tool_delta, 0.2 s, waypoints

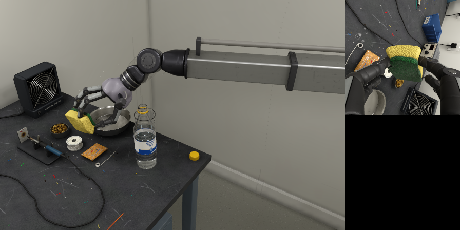R -241 589 838, -74 65 -18, -65 -76 -8, 41, tips 18 -26 147, 18 31 148, -18 49 146, -18 -49 147. Camera 745, 0 57 82, 100 0 0

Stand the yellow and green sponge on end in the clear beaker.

R481489478497496535485t500505499i500493499m500500500r500500500
